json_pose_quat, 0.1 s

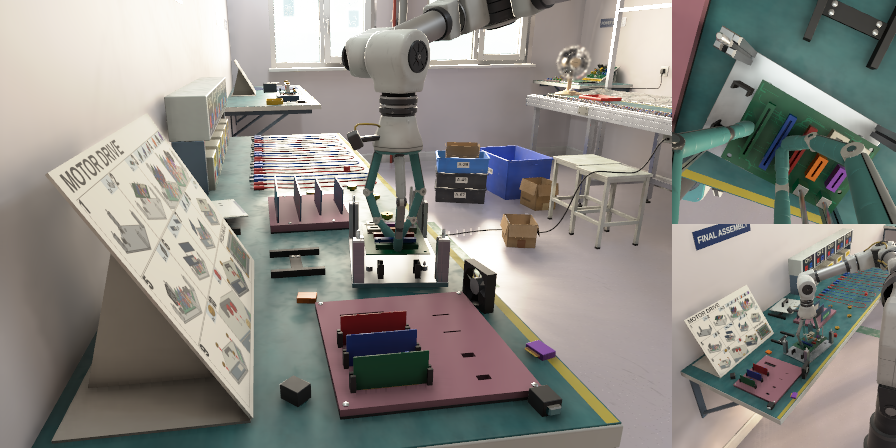R 440 -369 54, 0 0 -100, -27 -96 0, 22, tips 0 -43 200, 4 0 198, -5 0 198. Base. Camera 762 423 361, -25 -91 -32, -96 27 -1
{"arm": {"position": [0.440, -0.369, 0.054], "rotation": [0.001, -0.991, 0.134, 0.000], "gripper": 0.022, "thumb": [0.000, -0.043, 0.200], "index": [0.004, 0.000, 0.198], "middle": [-0.005, 0.000, 0.198]}, "base": [0.000, 0.000, 0.000]}

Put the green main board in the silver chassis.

{"arm": {"position": [0.440, -0.369, 0.045], "rotation": [0.001, -0.991, 0.134, -0.002], "gripper": 0.020, "thumb": [0.000, -0.035, 0.199], "index": [-0.003, -0.006, 0.195], "middle": [0.002, -0.006, 0.195]}}
